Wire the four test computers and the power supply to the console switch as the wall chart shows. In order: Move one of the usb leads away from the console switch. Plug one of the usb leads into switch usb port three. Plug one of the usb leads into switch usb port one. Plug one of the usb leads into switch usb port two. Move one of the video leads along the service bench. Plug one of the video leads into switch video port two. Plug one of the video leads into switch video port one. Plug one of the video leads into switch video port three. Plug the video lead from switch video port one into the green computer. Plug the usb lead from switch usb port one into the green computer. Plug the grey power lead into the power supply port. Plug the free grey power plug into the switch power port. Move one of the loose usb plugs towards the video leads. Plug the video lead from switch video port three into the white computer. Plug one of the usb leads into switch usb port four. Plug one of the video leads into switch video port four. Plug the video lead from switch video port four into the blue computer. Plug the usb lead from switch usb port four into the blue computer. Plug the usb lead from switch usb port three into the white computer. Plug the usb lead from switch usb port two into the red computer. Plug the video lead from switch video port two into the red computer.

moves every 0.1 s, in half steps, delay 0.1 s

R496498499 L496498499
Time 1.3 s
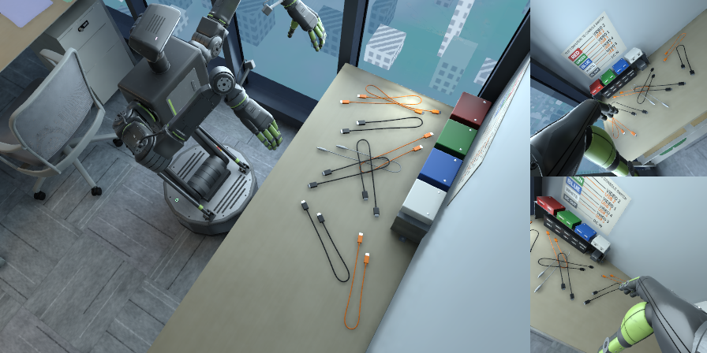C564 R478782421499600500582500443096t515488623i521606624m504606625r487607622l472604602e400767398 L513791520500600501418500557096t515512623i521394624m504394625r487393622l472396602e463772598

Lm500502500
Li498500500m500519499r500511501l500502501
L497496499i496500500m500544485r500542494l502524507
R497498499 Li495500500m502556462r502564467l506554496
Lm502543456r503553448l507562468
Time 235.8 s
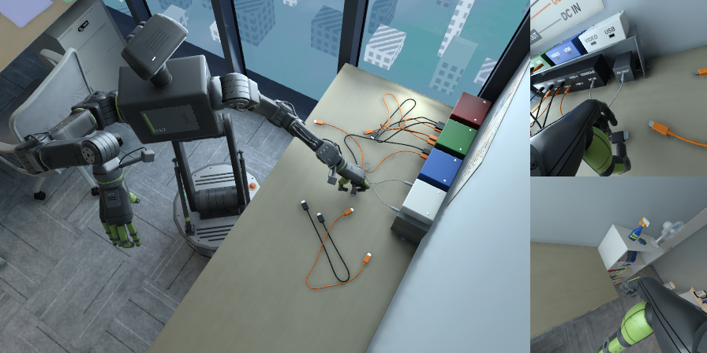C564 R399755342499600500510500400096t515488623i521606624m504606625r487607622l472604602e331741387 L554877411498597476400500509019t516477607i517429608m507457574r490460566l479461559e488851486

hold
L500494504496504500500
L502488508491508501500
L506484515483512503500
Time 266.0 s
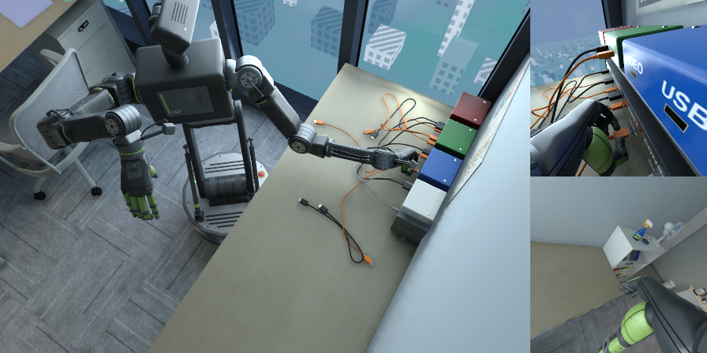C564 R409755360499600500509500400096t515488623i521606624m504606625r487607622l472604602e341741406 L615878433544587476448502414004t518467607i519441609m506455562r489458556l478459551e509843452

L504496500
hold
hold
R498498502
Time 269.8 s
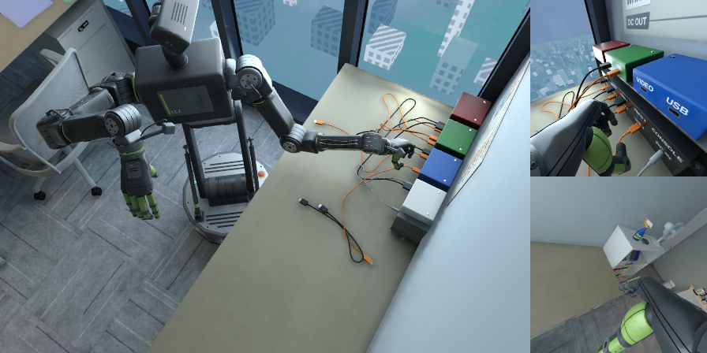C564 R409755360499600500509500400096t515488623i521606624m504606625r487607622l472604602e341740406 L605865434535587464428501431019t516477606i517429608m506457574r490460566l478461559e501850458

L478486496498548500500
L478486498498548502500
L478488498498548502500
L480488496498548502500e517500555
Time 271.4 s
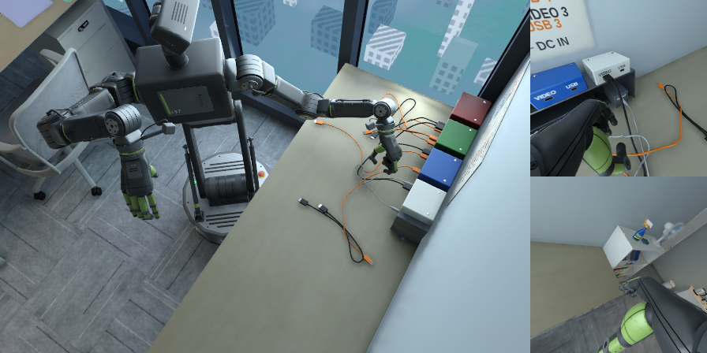C564 R409755360499600500509500400096t515488623i521606624m504606625r487607622l472604602e341741406 L576859425461587469437500578019t516477606i517429608m506457574r490460566l478461559e517843488

L419502471500564500500
L409506468500564500500
L398510462498562502500e503498486
L390514459498560502500e506494499
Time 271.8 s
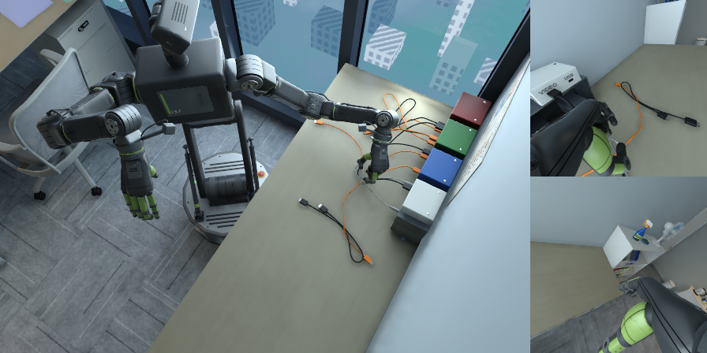C564 R409755360499600500509500400096t515488623i521606624m504606625r487607622l472604602e341741406 L559860419452587491481500598019t516477606i517429608m506457574r490460566l478461559e519841485

L384520458500554502500e502498500
L380526458500550502500e493508485
L382530458500548500500e481518467
L386534459498546500500e487512467
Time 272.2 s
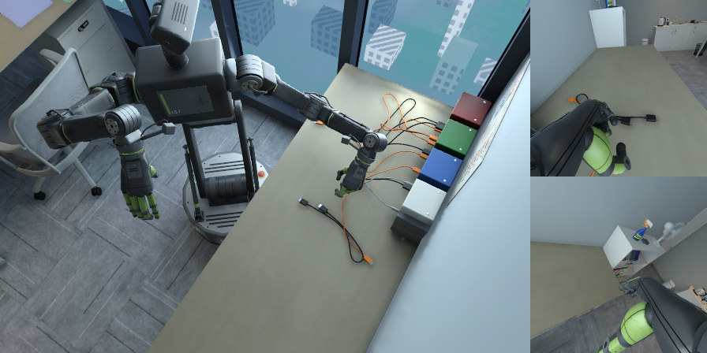C564 R409755360499600500509500400096t515488623i521606624m504606625r487607622l472604602e341741406 L535865411452587512523500597019t516477606i517429608m506457574r490460566l478461559e519841484

L396544463498540502500e492506473
L415550471500532500500
L446542482500520500500
L473532492498510500500
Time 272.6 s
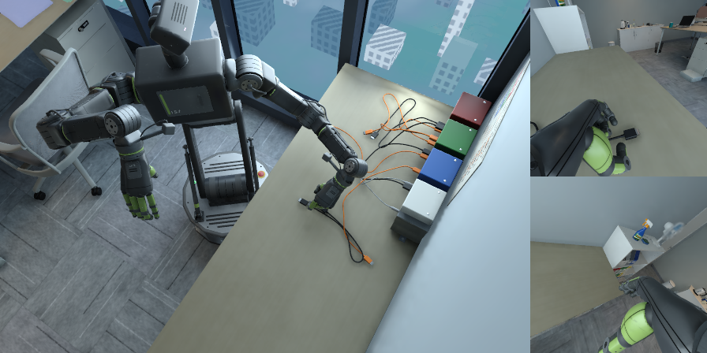C564 R409755360499600500509500400096t515488623i521606624m504606625r487607622l472604602e341741406 L514874404457587526552500586019t516477606i517429608m506457574r490460566l478461559e517843478

L490518499
L496506500
L498500502
hold
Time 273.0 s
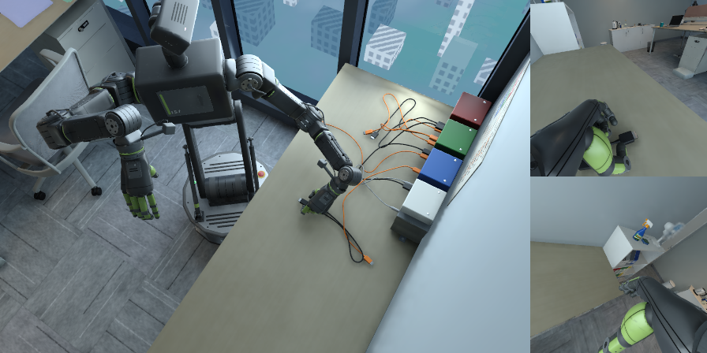C564 R409755360499600500509500400096t515488623i521606624m504606625r487607622l472604602e341740406 L510879402459587527556501583019t516477606i517429608m506457574r490460566l478461559e515845476

hold
hold
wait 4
L493504509502502500500
L487512513502504500500
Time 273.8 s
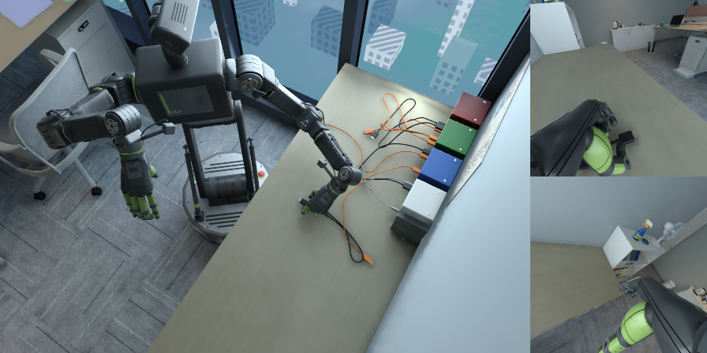C564 R409755360499600500509500400096t515488623i521606624m504606625r487607622l472604602e341741406 L510879403459587527555501583019t516477606i517429608m506457574r490460566l478461559e515845476

L487514511
L493514507
L496516504
L498516502
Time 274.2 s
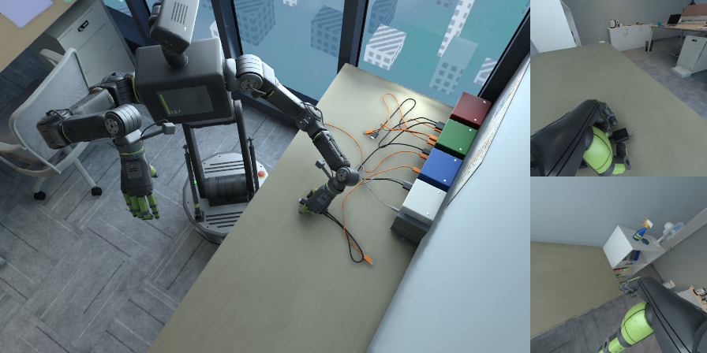C564 R409755360499600500509500400096t515488623i521606624m504606625r487607622l472604602e341741406 L508883404459587528557500582019t516477606i517429608m506457574r490460566l478461559e514846477

L498512502
L498508502500500500500
hold
L498502502
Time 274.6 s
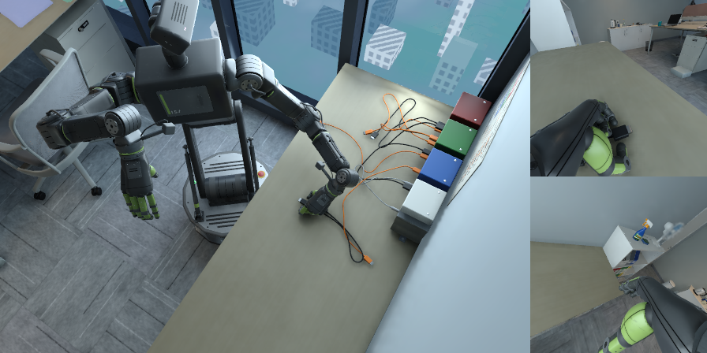C564 R409755360499600500509500400096t515488623i521606624m504606625r487607622l472604602e341741406 L508885404459587528557500582019t516477606i517429607m506457574r490460566l478461559e513846477

hold
Lt500500501
Lt501496501i500505501
L498498502
L498494502t500495500i500505500
L498494502502502500500i501505500
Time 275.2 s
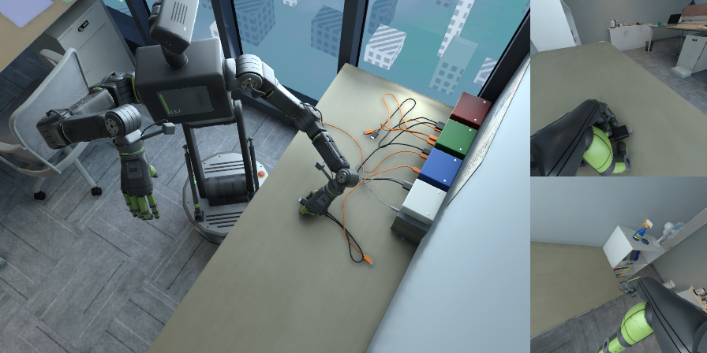C564 R409755360499600500509500400096t515488623i521606624m504606625r487607622l472604602e341741406 L508885404459587528557500582015t517475607i517433608m506457574r490460566l478461559e513846477

Li501505500
Lt500498500i500505500
Lt500498500i500505500
Li500501500
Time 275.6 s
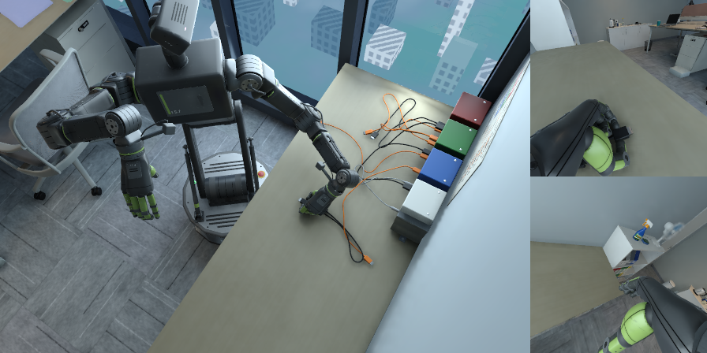C564 R409755360499600500509500400096t515488623i521606624m504606625r487607622l472604602e341741406 L508885404459586529558499582009t517472606i518438608m506457574r490460566l478461559e514846477

Lt500499499i500502499
Lt501497498i501504497m500500498r500500498l500499498
Lt501495497i501506496m500500497r500500497l501500497
Lm500500497l501499497
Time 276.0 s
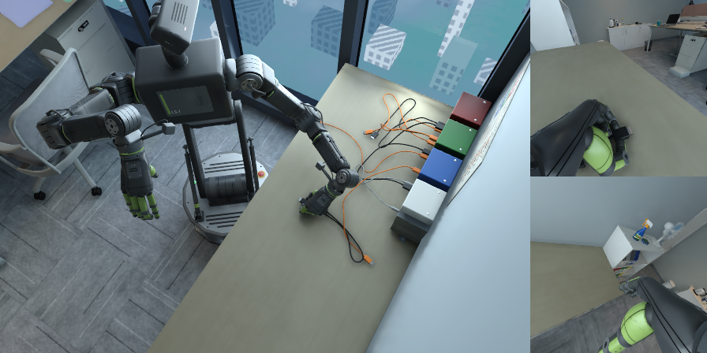C564 R409755360499600500509500400096t515488623i521606624m504606625r487607622l472604602e341741406 L508884404459586529558499582007t517470606i518439608m507457573r490460565l478461559e514846477

Lt500495498i501508497m500500497r500500497l501499497
L496496502t500493497i502510496m500500497r500500497
L492490505498496500500t501488494i503515492m500500497l500500498
L487482509498492500500t501483491i504519488m500500497r500500497l500500498
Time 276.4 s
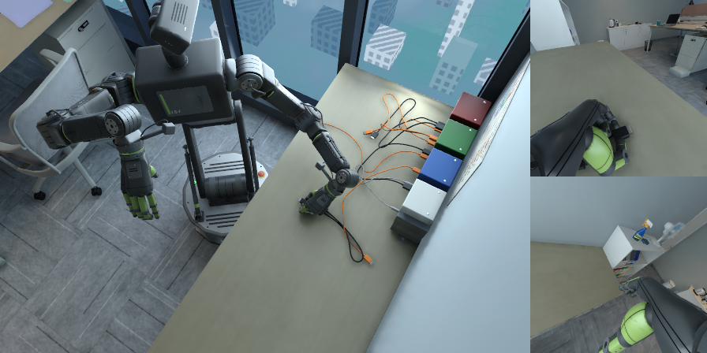C564 R409755360499600500509500400096t515488623i521606624m504606625r487607622l472604602e341741406 L508884404459586529557500582007t518469606i518439608m507457569r490460561l479460555e514846477

L473478518500486498500m500500497l500500498
L460480527500478498500t501482491i504520488m500500497r500499497l500499498
L451484534500472500500t501482490m500500497l500499498
L445486539500468500500m500499498
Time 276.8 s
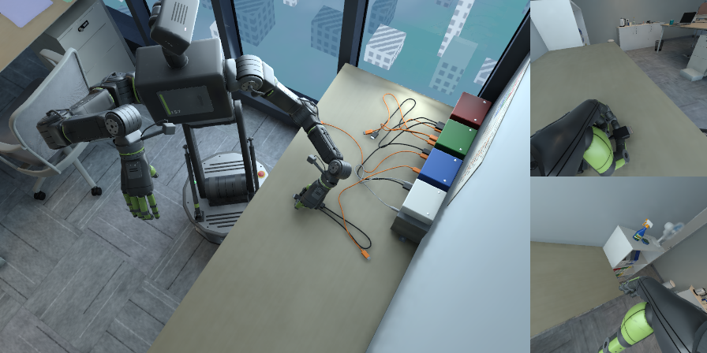C564 R409755360499600500509500400096t515488623i521606624m504606625r487607622l472604602e341741406 L502881408456587523546500589006t518469607i518439609m507456565r490459558l479459553e510848485

L441486543500466500500m500499498r500499499
L442488547500464500500
L446486551500460500500
L451482560500454500500i504520487r499499499l500499499e401502593
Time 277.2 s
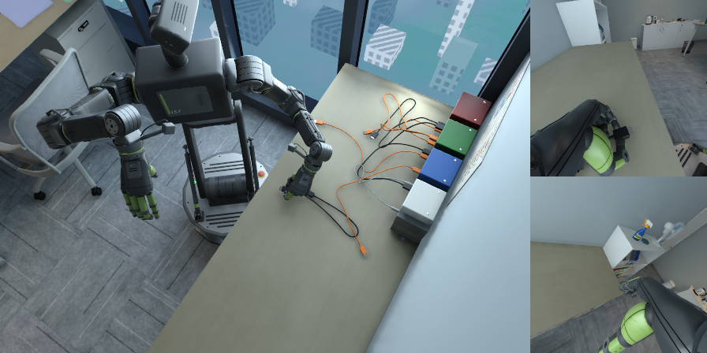C564 R409755360499600500509500400096t515488623i521606624m504606625r487607622l472604602e341741406 L490878417451587511521500598007t518469607i518439609m507456563r490458557l478459552e498852503

L464476573500448500500e401480609
L481472582500442500500e418444627
L515466587500440498500e443414631
L547460584500438498500e443412609
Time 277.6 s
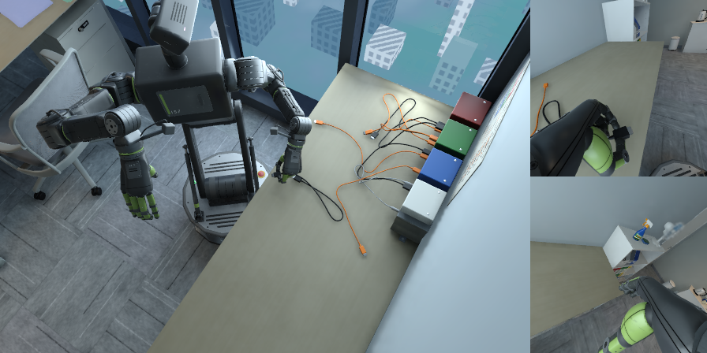C564 R409755360499600500509500400096t515488623i521606624m504606625r487607622l472604602e341741406 L484873432451587490480500598007t518469607i518439609m507456563r490458556l478458551e479847527

L580460569500440500500e449438566
L603464552500446500500
L616468538500452500500
L619472530500456500500e507514487
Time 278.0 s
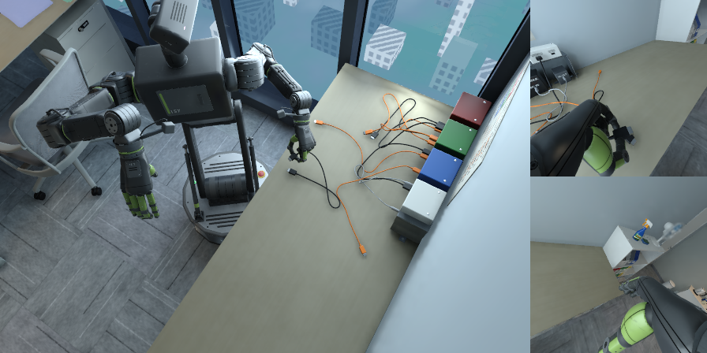C564 R409755360499600500509500400096t515488623i521606624m504606625r487607622l472604602e341741406 L503865445460587470441500581007t518469607i518439609m507456563r490458556l478458551e469833543

L620474524500456500500e520524478
L620474520500458498500e538520479
L614476516500464498500e549514482
L603478513500468500500
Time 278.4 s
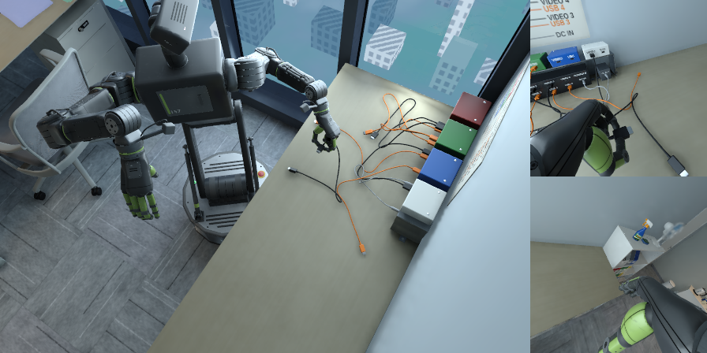C564 R409755360499600500509500400096t515488623i521606624m504606625r487607622l472604602e341741406 L529860449471586459419500559007t518469607i518439609m507456563r490458556l478458551e474835540

L573484508500478500500
L543488504500486498500
L518494502
hold
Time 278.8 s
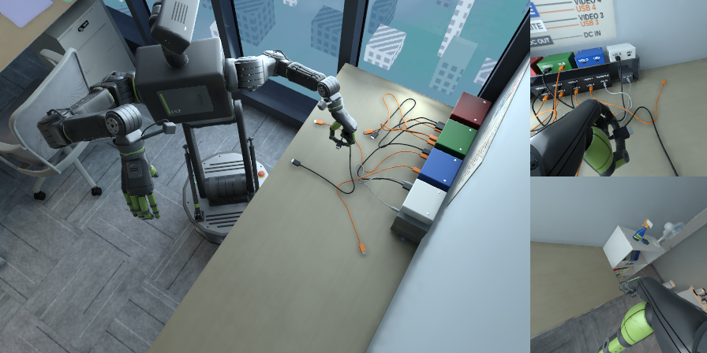C564 R409755360499600500509500400096t515488623i521606624m504606625r487607622l472604602e341741406 L544857451477586455411500546007t518469607i518439609m507456563r490458556l478458551e482837537

hold
hold
hold
hold
L498498500
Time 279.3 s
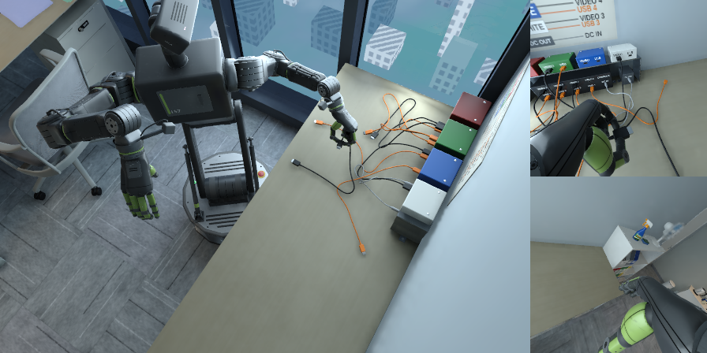C564 R409755360499600500509500400096t515488623i521606624m504606625r487607622l472604602e341741406 L544857451477586455411500546007t518469607i518439609m507456563r490458556l478458551e483837537

hold
hold
L506496498500492500500
L518494496500482500500
L534490495500470500500
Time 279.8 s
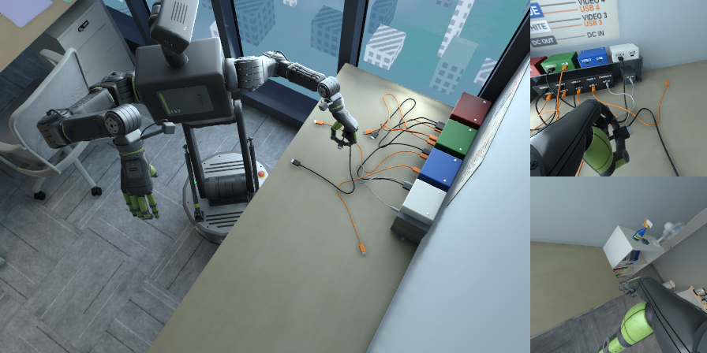C564 R409755360499600500509500400096t515488623i521606624m504606625r487607622l472604602e341741406 L546857451479586454410500543007t518469607i518439609m507456563r490458556l478458551e483837536

L546486494500460500500
L553484491502452498500
L557484489502450498500
L557486489500448498500
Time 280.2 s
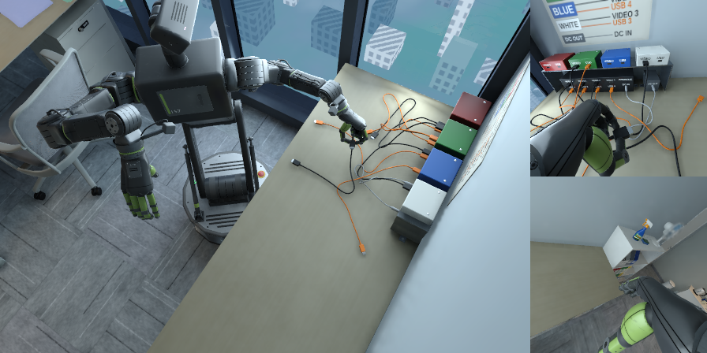C564 R409755360499600500509500400096t515488623i521606624m504606625r487607622l472604602e341741406 L557854449494586450401500513007t518469607i518439609m507456563r490458556l478458551e486842530

L557492491500448500500
L557498491502448500500
L557504491502448498500
L559510491502448498500
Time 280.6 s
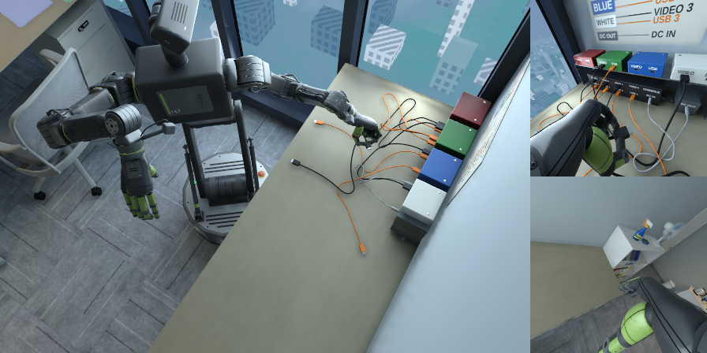C564 R409755360499600500509500400096t515488623i521606624m504606625r487607622l472604602e341741406 L571854447513586451403500475007t518469607i518439609m507456563r490458556l478458551e493849516

L561518491502446500500
L563524491502444500500e537506421
L565530488502444498500e537500421
L563532487502450498500e536496423
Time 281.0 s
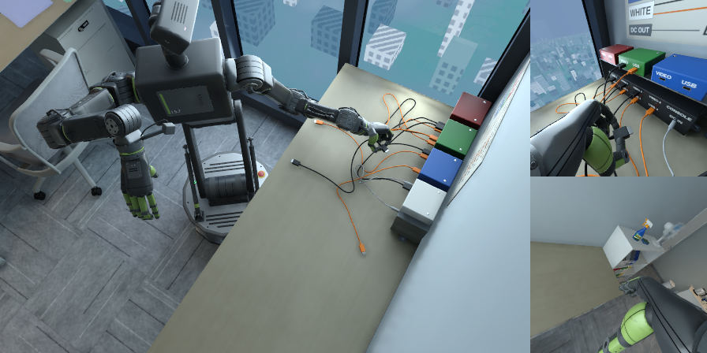C564 R409755360499600500509500400096t515488623i521606624m504606625r487607622l472604602e341741406 L586858445531587460422499438007t518469607i518439609m507456563r490458556l478458551e501852499

L559532485502458498500e536490427
L553528483502468500500
L545522484500478500500
L531516487500488500500
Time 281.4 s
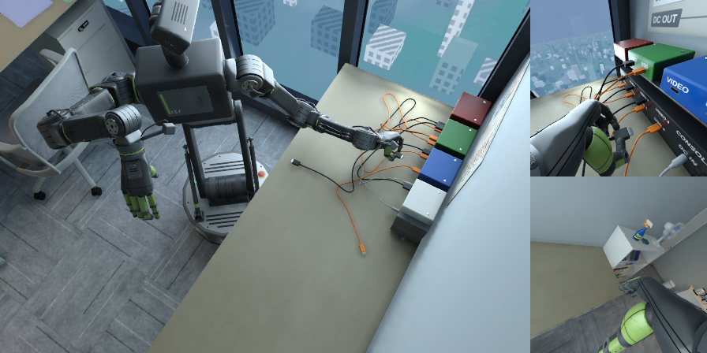C564 R409755360499600500509500400096t515488623i521606624m504606625r487607622l472604602e341741406 L599865441540587472442500418007t518469607i518439609m507456563r490458556l478458551e508850484

L517510493500494498500
L508502495500498498500
L502498500
Lt500482490i505520486m500499500r500499500
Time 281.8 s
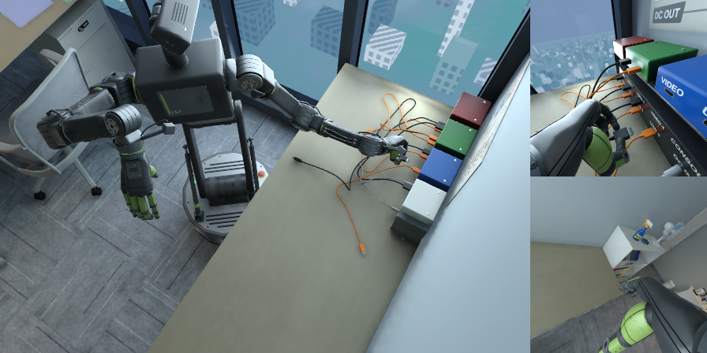C564 R409755360499600500509500400096t515488623i521606624m504606625r487607622l472604602e341741406 L603867439542587473446500416007t518469607i518439609m507456563r490458556l478458551e511848478

hold
hold
hold
hold
